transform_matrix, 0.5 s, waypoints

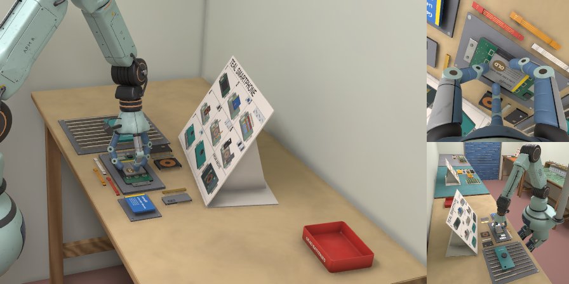R 370 104 34, 0 -20 -98, 0 98 -20, 46, tips 0 -26 144, 31 13 146, -31 13 147. Base. Camera -189 -1517 907, 40 82 -42, 91 -41 7
matrix: -1.000 0.004 0.001 0.370 0.004 0.980 -0.201 0.104 -0.001 -0.201 -0.980 0.034; gripper: 0.046; thumb: 0.000 -0.026 0.144; index: 0.031 0.013 0.146; middle: -0.031 0.013 0.147
base: 0.000 0.000 0.000

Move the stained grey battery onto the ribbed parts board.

matrix: -1.000 0.004 0.001 0.370 0.004 0.980 -0.200 0.104 -0.002 -0.200 -0.980 0.051; gripper: 0.031; index: 0.018 0.010 0.143; middle: -0.017 0.010 0.142
